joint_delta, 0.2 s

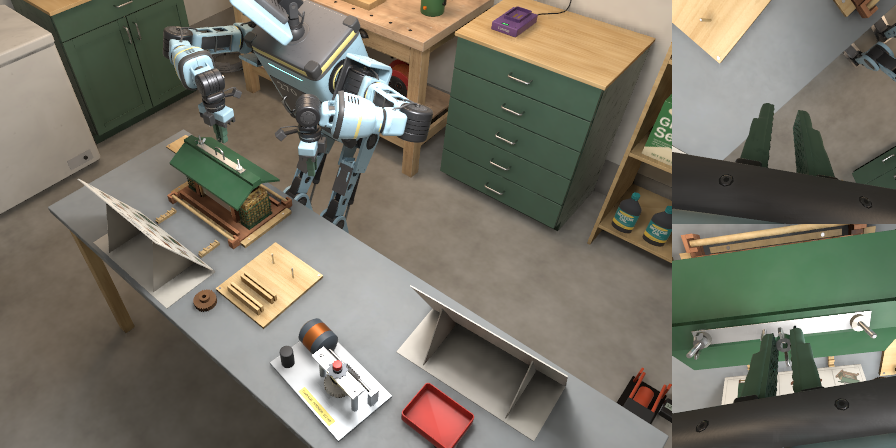R joints 131 11 -92 89 -73 91 -109, 465 11 291, 0 0 -100, -12 99 1, 13. L joints 144 72 -100 116 -74 103 -12, 403 368 316, 0 1 -100, -84 -54 0, 20. Torso joints 433. Base. Camera 1304 1346 1440, -50 -49 -72, -68 73 -3

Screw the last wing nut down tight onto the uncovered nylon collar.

R491458511452492511402493 B500500500
